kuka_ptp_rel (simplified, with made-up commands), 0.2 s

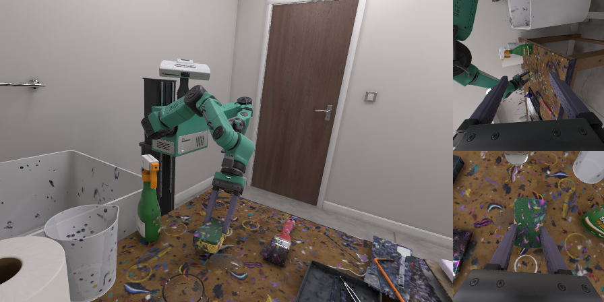R joints 126 -8 136 72 8 46 58, 556 -444 58, 10 -60 -79, -99 -17 0, 42. L joints 136 64 -142 144 12 12 168, 330 -60 174, 11 -94 -31, -4 31 -95, 80. Torso joints 591. Camera 838 -914 418, -48 83 -27, 85 52 8

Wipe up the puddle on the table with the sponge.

R: PTP_REL {A1 1.82, A2 2.80, A3 1.04, A4 3.30, A5 2.11, A6 -7.95, A7 -11.07}
R: GRIP(40.5)
L: PTP_REL {A1 0.19, A2 -0.02, A3 -0.04, A4 0.01, A5 0.01, A6 0.03, A7 0.13}
